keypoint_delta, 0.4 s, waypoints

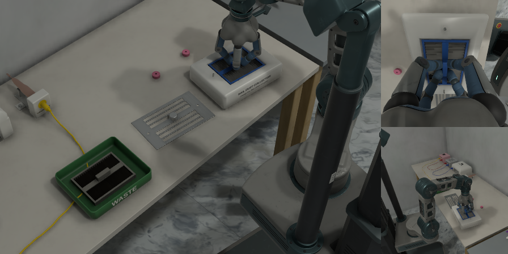R 143 1215 1313, 0 100 0, -11 0 -99, 16, tips 0 -16 157, 19 0 157, 0 19 157, -17 0 157. Camera 1290, 1 75 66, 100 -1 0

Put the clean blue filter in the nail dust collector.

R500513500499499485502499515t500515492i478500488m502478488r520500488
